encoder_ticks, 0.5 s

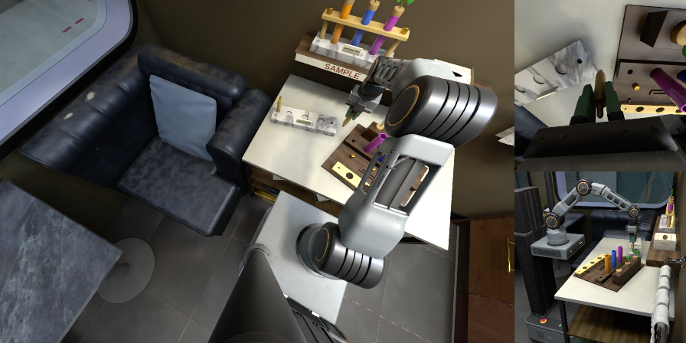R joints -8 41 81 0 58 10, 590 76 141, 0 0 -100, -2 -100 0, 18. Torso joints 499. Base. Camera -10 194 701, 33 17 -93, 47 -88 0
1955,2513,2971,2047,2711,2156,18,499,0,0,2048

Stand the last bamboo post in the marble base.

1908,2595,2878,2053,2718,2075,13,499,0,0,2048
